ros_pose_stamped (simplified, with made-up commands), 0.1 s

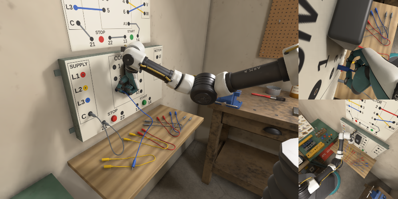R 528 -605 263, 71 3 -70, -61 -46 -64, 0, tips 15 38 105, 23 56 108, 7 44 63, -10 42 56, -22 42 51. Base. Camera 504 130 549, -15 -90 -41, -99 17 -2
pose: {position: {x: 0.5283, y: -0.6049, z: 0.2626}, orientation: {x: -0.792, y: 0.473, z: -0.321, w: 0.213}}
gripper: {position: 0.0000}
thumb: {thumb_x: 0.0151, thumb_y: 0.0378, thumb_z: 0.1046}
index: {index_x: 0.0233, index_y: 0.0558, index_z: 0.1077}
middle: {middle_x: 0.0065, middle_y: 0.0445, middle_z: 0.0632}
ring: {ring_x: -0.0099, ring_y: 0.0416, ring_z: 0.0563}
little: {little_x: -0.0218, little_y: 0.0416, little_z: 0.0511}
base: {forward: 0.0000, left: 0.0000, turn_left: 0.000}

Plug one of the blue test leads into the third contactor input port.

pose: {position: {x: 0.5310, y: -0.6101, z: 0.2649}, orientation: {x: -0.794, y: 0.469, z: -0.324, w: 0.212}}
thumb: {thumb_x: 0.0191, thumb_y: 0.0487, thumb_z: 0.0994}
index: {index_x: 0.0207, index_y: 0.0445, index_z: 0.1010}
middle: {middle_x: 0.0066, middle_y: 0.0444, middle_z: 0.0632}
ring: {ring_x: -0.0107, ring_y: 0.0422, ring_z: 0.0560}
little: {little_x: -0.0215, little_y: 0.0416, little_z: 0.0509}
base: {forward: -0.0001, left: 0.0001, turn_left: 0.000}
